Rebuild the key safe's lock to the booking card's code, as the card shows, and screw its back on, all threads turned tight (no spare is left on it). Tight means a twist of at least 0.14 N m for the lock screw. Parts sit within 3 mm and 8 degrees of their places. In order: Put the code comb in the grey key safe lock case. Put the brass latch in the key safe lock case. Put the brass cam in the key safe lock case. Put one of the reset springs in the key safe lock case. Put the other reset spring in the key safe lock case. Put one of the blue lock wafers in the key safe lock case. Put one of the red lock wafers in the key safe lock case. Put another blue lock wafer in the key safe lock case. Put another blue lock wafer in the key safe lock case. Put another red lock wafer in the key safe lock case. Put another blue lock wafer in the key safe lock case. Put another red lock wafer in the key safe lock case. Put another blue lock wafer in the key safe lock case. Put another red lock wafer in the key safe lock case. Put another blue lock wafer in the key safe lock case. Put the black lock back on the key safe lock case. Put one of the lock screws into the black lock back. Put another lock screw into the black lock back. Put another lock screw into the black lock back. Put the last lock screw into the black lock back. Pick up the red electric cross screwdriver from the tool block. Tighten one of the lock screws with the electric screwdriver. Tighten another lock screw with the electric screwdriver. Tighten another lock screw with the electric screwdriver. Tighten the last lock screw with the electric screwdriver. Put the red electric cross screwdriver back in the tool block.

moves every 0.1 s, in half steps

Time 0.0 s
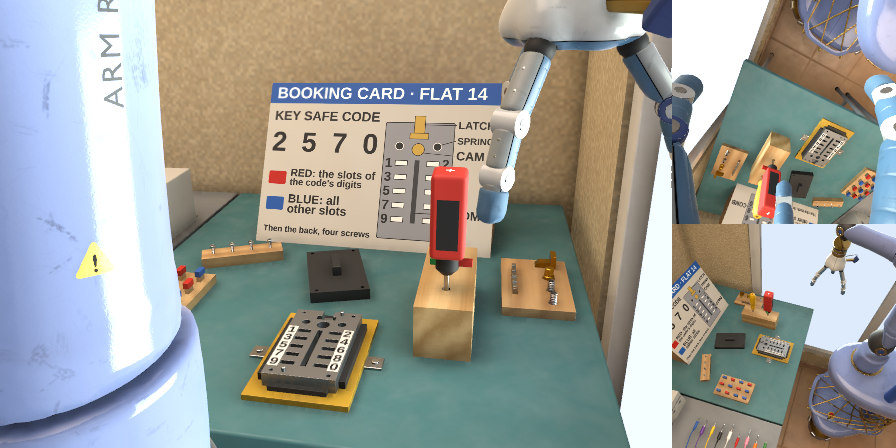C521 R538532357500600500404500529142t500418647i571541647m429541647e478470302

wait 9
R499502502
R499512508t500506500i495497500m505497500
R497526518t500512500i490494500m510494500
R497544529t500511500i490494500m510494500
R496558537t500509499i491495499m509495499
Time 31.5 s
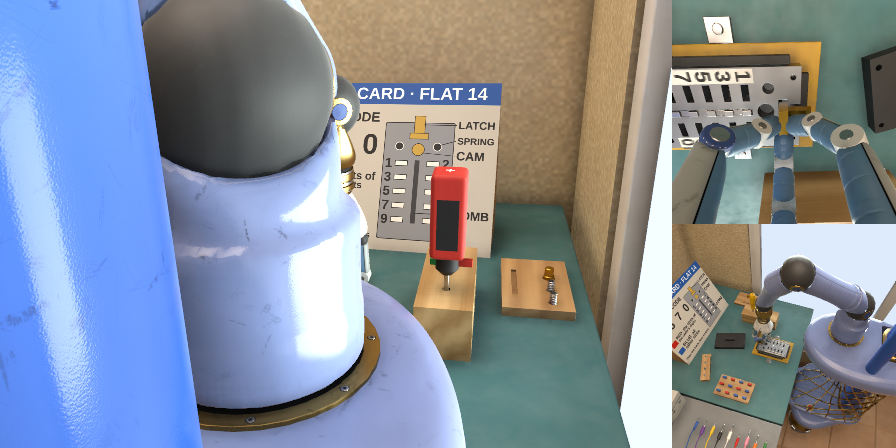C521 R493595430497600502570501571004t500489646i510505645m493504646e461463403

R500504500
R502504501
R503506499
R503506499
R503506499
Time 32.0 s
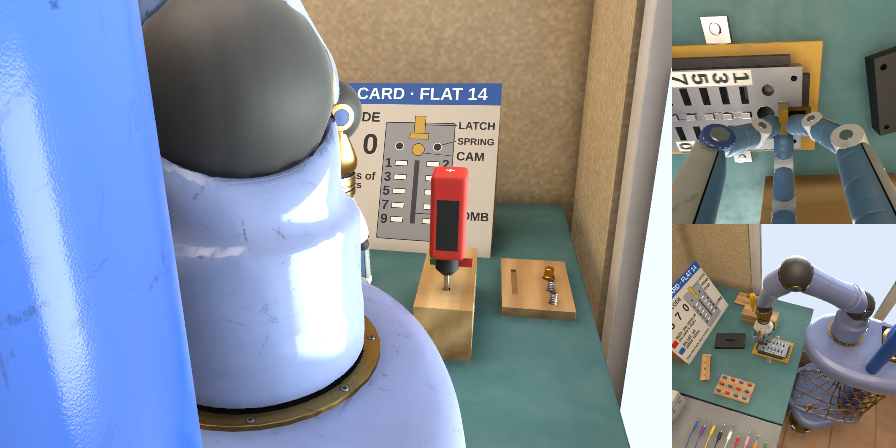C521 R494596430497600502571501570004t500489646i510505645m493504646e461464404

R502506501t501513493m509493494
R500508500t501513493
R500506500t501513493
Rt501513493
Rt501513493
Rt501513493
Rt501513493
Rt501507496i493494495m505497497
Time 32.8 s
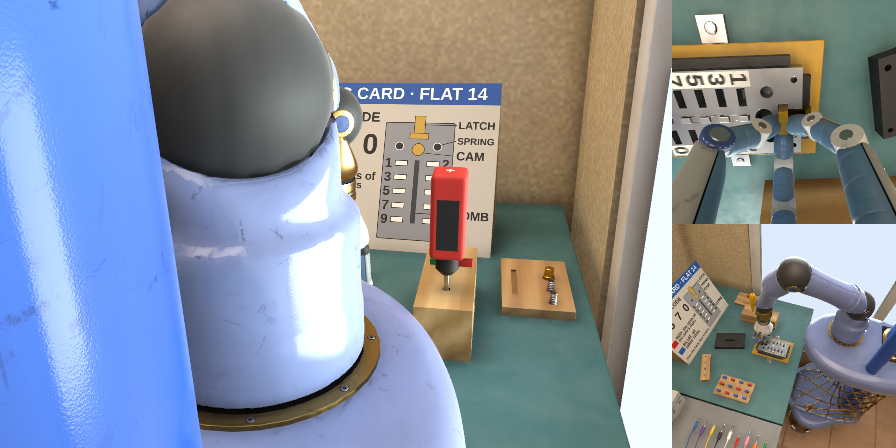C521 R494598430497600502571501570004t500489646i510505645m492504646e462466405

R500500500t500499500i499500500m501500500
Ri501500500m499500500
Rt500499500i501501500m498501500
Rt500499500i502501500
Rt500498500m497501500
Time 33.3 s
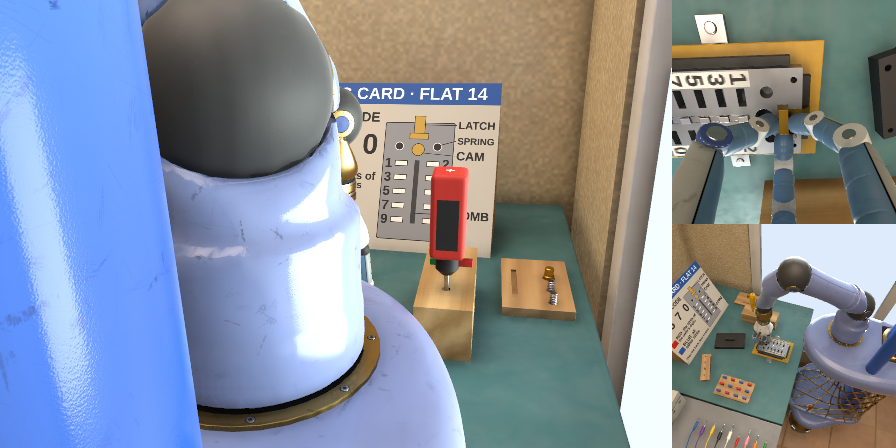C521 R494598430497600502571501570009t500486647i512506646m491505646e462466405

Rt500494500i505503500m494504500
Rt500495500m494504500
hold
Rm497502501
hold
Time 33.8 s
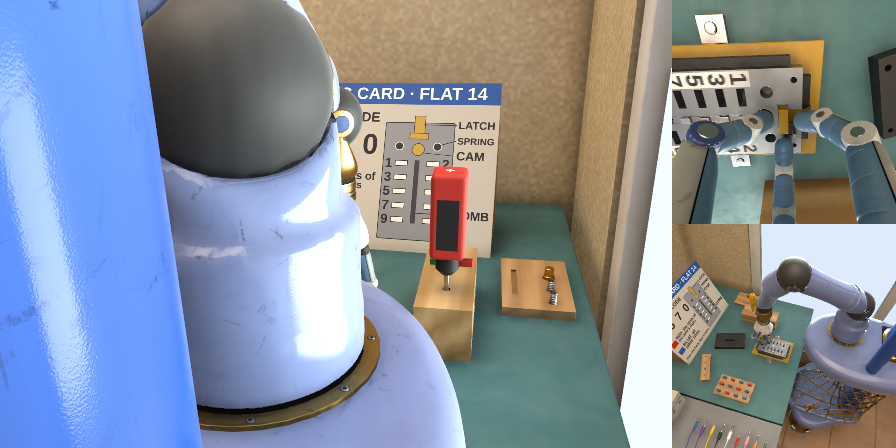C521 R494598430497600502571501570021t500481647i517509646m485509646e462466405

hold
R500492500i499500501
R499484502
R504472510i499500500
R510466523498496499500
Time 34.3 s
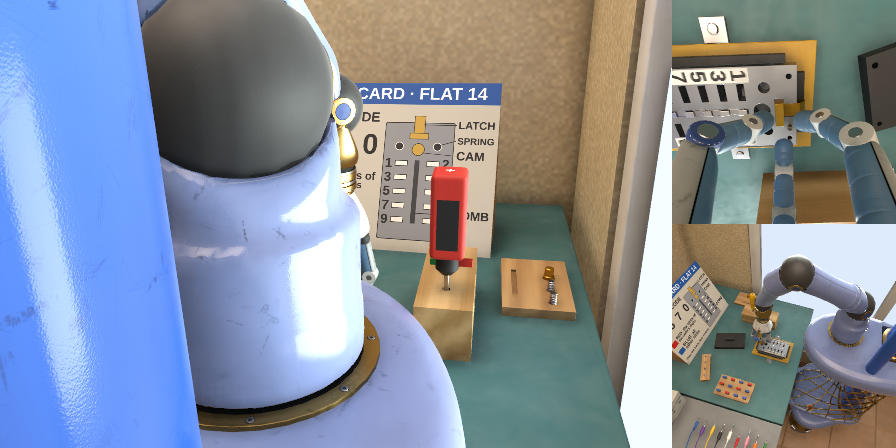C521 R494595431497600502571501570021t500481647i516509647m484509647e461464403

R519460544498490499500
R528456563500486500500
R540452577500484500500e506512511
R547454580501480498500
R552454579501478498500
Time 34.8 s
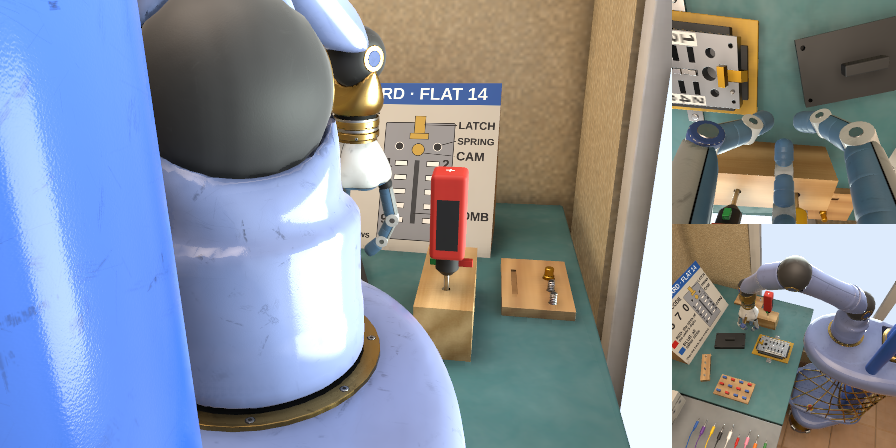C521 R504582450498600501559501580021t500481647i516509646m484509647e462465404

R558454575500478500500
R566454570500476500500
R571454564501476498500
R578454553501474498500e552520521
R583454545501474498500e557520519
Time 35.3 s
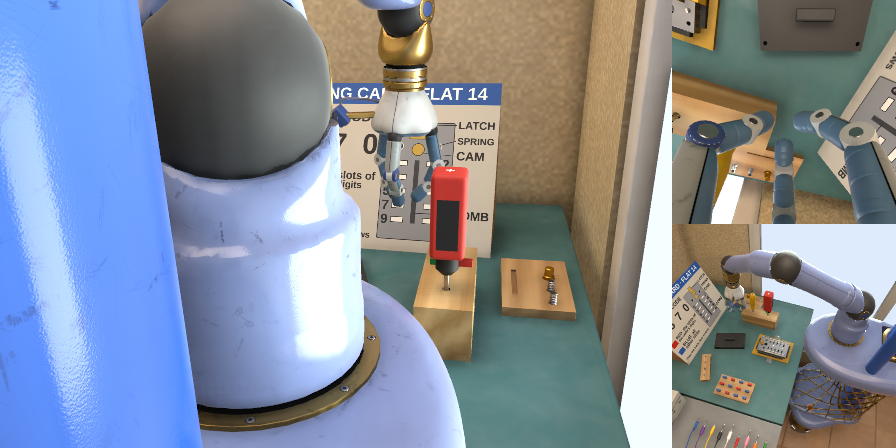C521 R522569466498600499540501592021t500481647i516509646m484509647e475470410

R590460534503474499500e565518516
R597468522502474501500
R598494508500474500500
R598520499501474498500
R593544490503476499500
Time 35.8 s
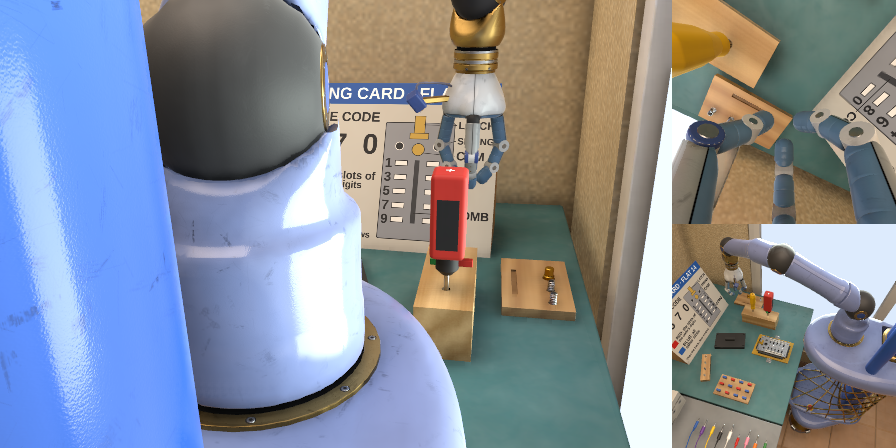C521 R548567470499600499517501599021t500481647i516509646m484509647e494477414

R589556482503478499500
R583562476501480498500
R579562471501482498500e553544502
R572564471503486499500e549546501
R563566472503488499500
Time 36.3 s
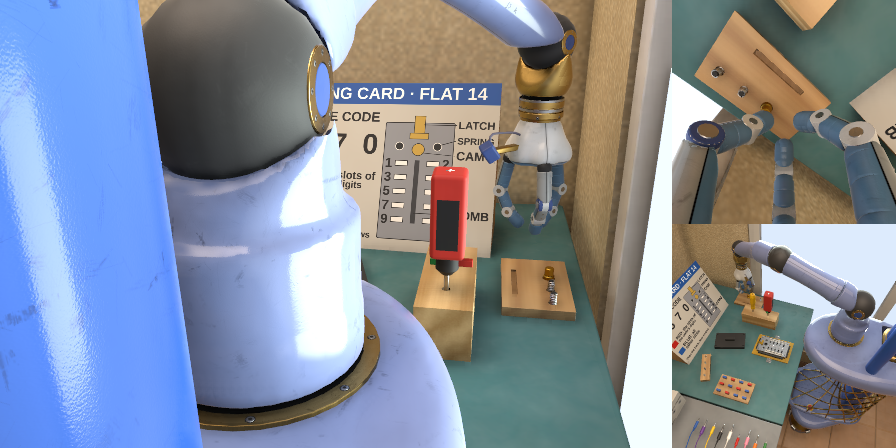C521 R569584463499600499501501600021t500481647i516509646m484509647e510489415

R546558478501490498500
R528546485501494498500
R511532494
R503522497
R500510500
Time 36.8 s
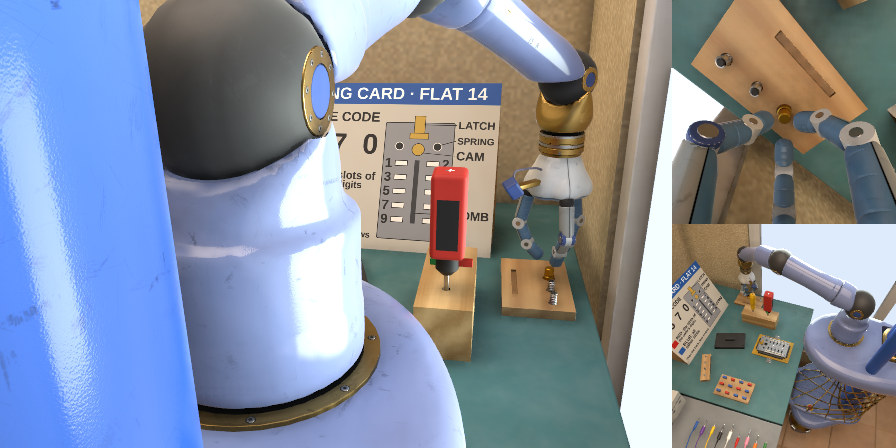C521 R574594460500600499497501600021t500481647i516509646m484509647e516496415

hold
hold
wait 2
R500510500
R500520500
R500524500
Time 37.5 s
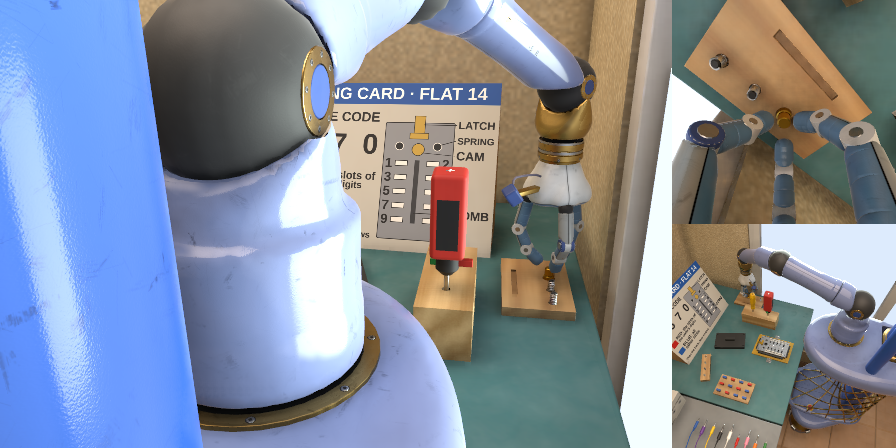C521 R574597460500600500497500600021t500481647i516509646m484509647e517498415

R500522500
R500514500
R500508500
R500504500
hold
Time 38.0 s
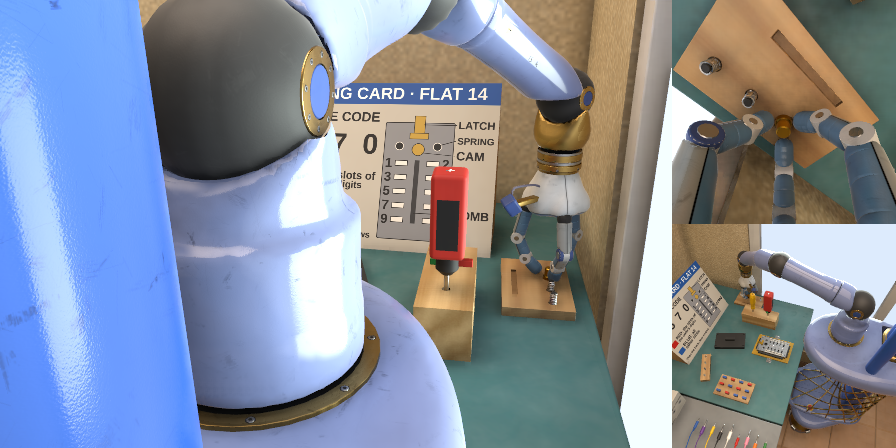C521 R574600460500600500497500600021t500481647i516509646m484509647e517500415

Rt500503500i498499500m503498500
Rt500505500i496498500m504497500
Rt500505500m505497500
Rt500505500i496498500m505497500
Rt500505500i496498500m505497500
Rt500501500i496497500m501500500
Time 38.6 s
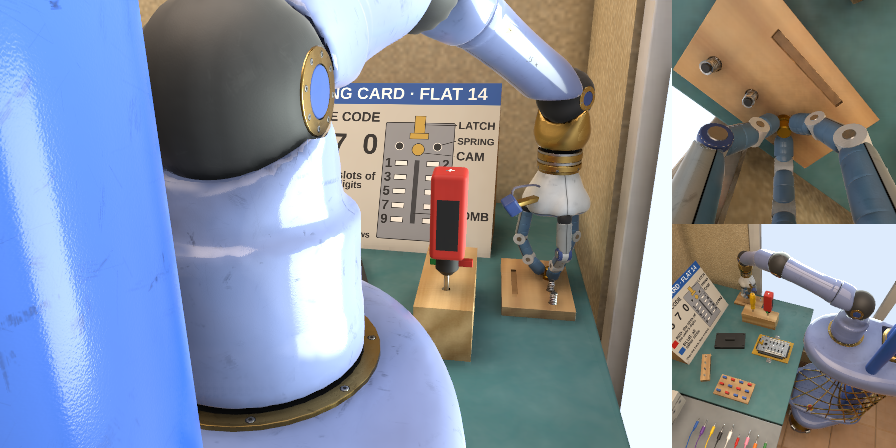C521 R574600460500600500497500600011t500487647i512507647m488507647e517500415

Rt500503498i497498498m505498497
Rt500507496i492495495m510494494
Rt500509495i491495494m511493493
Rt500508496m510494494
hold
hold
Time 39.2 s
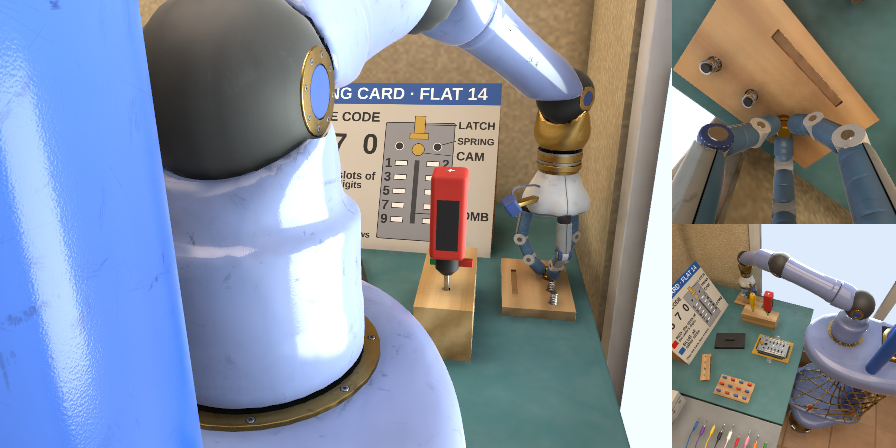C521 R574600460500600500497500600008t500488646i511506646m490506646e517500415

R500484500
R498470499
R491458507
R482450517
R466442531
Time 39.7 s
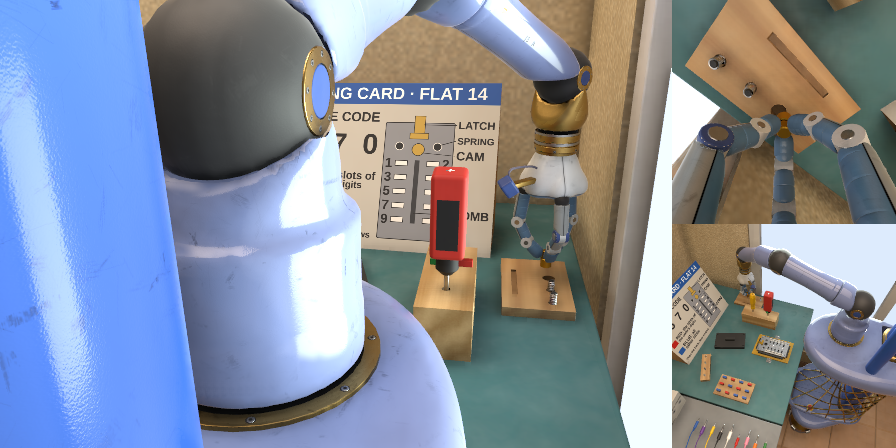C521 R572592462500600500497500600008t500488646i511506646m490506646e515495415

R450438542500502500500
R434448551500504500500
R422464553500504500500e449490514
R412484551500506500500e443496513
R405498541500506500500e444500516
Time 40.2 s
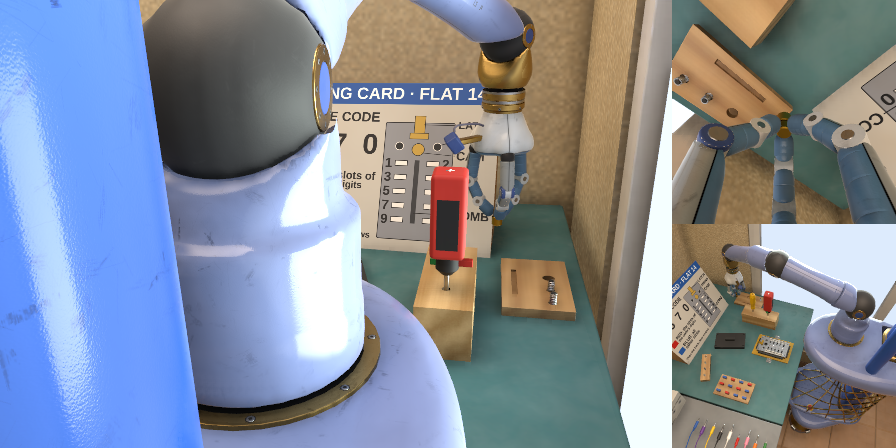C521 R554581475501600500501500600008t500488646i511506646m490506646e503490417

R401506527499506502500e438492509
R397508508499508502500e428478503
R398508485500508500500
R405506463500508500500
R416506442500508500500t500508496i489495494m511493494
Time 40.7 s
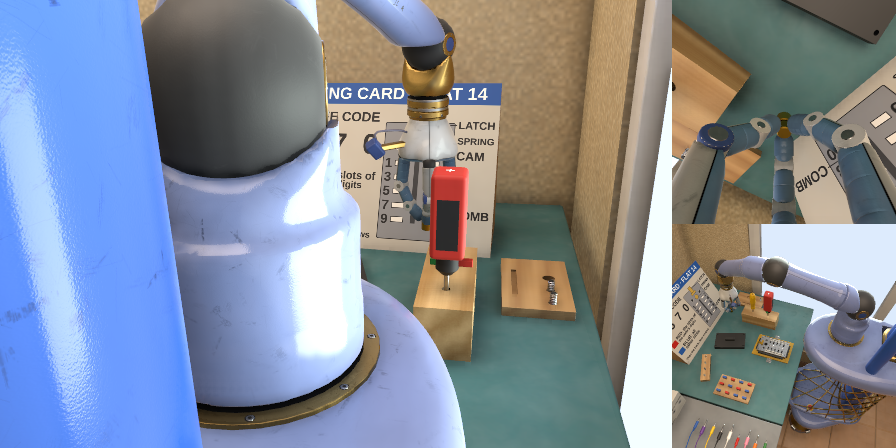C521 R528583475500600500507500600008t500488646i511506646m490506646e484482417

R423506428499508502500t500509496i488494493m512492493
R430506418499508502500t500510495i487493492m513492492e442446468
R436506414497508501500
R443506412498508499500
R444508410498508499500
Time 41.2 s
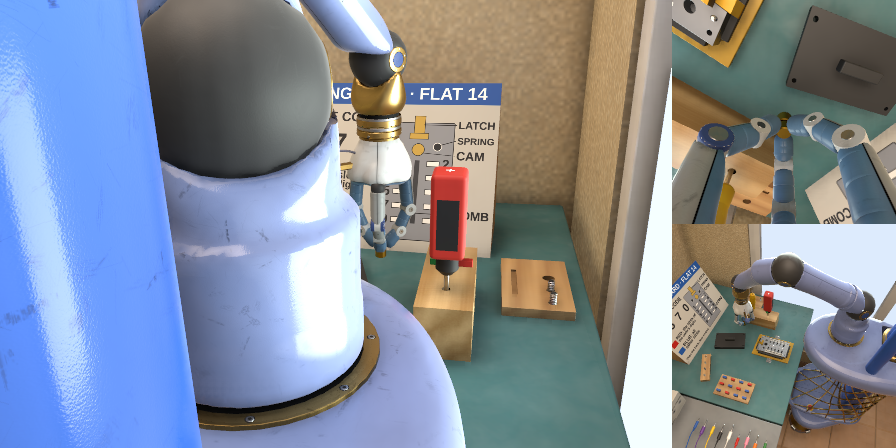C521 R511585456500600501514499599008t500488646i510506646m490506646e470467408

R444508408497508501500
R443508412497506501500
R442510418497506501500e473468465
R445514428498506499500e473478472
R455520445498506499500t500509496i490494494m511493493e482490486
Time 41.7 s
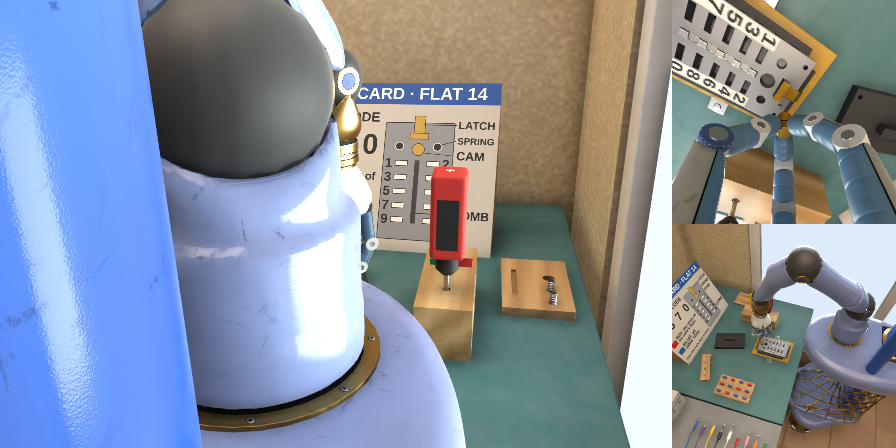C521 R495588432500600501521499598008t500488646i510506646m490506646e463457399

R469526464t500508496i491495495m510494494e494502500
R483526482499502502500t500507497m509494495e501510509
R494520493e504512510
R500510500e505506509
Re503502503
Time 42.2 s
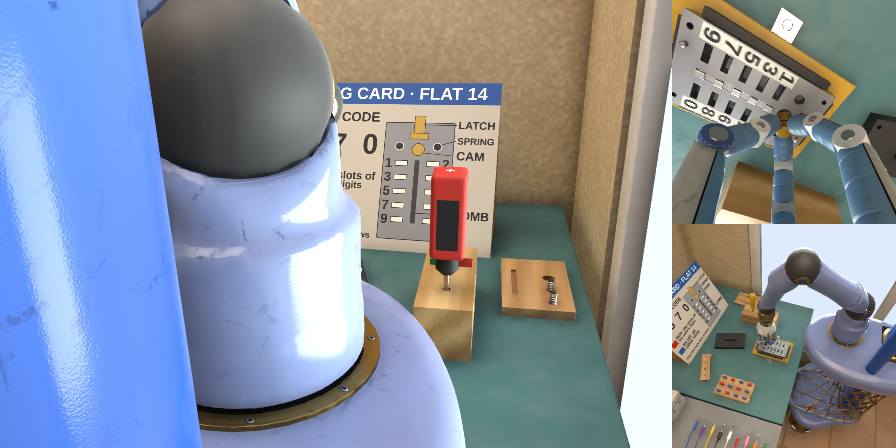C521 R490593427500600500523500597008t500488647i510506646m489505647e463459400

hold
hold
R498500499498500499500
R496504500494500498500
R497506501493500495500
